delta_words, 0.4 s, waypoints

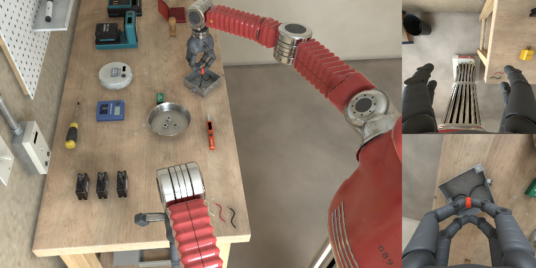R 5 980 1094, 0 100 0, -90 0 -43, 5, tips 18 -11 145, 18 10 145, -18 5 145, -18 -4 145. L -29 805 340, 0 100 0, -8 0 100, 126, tips 18 74 147, 18 -74 147, -18 -74 147, -18 74 147. Camera 1055, 1 78 62, 100 -1 0

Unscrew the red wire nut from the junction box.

R left 1 down 4 ccw 2 close 5t500523486i500465478m500464474r500537473
